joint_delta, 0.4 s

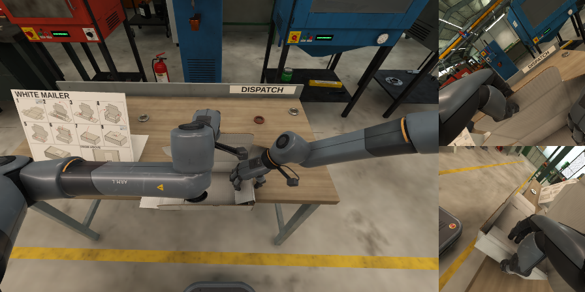R joints 84 61 -124 101 -26 20 85, 452 -98 862, 2 -3 -100, 1 100 -3, 48, tips 17 15 123, 26 78 124, 6 81 124, -15 75 121. L joints 51 48 -70 135 7 -92 87, 499 18 1065, 33 -3 -94, -94 6 -33, 0, tips 17 -37 123, 24 -51 125, 6 -51 124, -13 -49 121. Torso joints 714. Base. Head 0 50. Camera 126 1 1464, 64 0 -77, 0 -100 0

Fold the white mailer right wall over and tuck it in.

R434537548489520526434510t500495500i500506500m500503500r499511499 L501498499496501498500501t504474488i499514494m500505498r501507496
